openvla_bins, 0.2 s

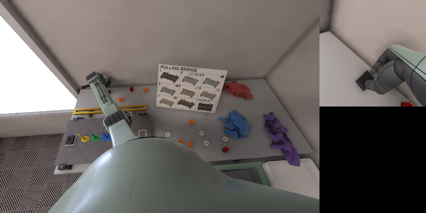R -408 -126 996, 1 54 84, -21 -82 53, 10, tips 20 35 149, 21 77 150, 8 52 89, -13 49 80. Base. Head -10 58. Camera 822, 0 -54 -84

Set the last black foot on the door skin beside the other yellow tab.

128 133 135 129 128 128 11 128 130 128 128 125 128 128 128 128 128 128 128 128 128 128 128 128
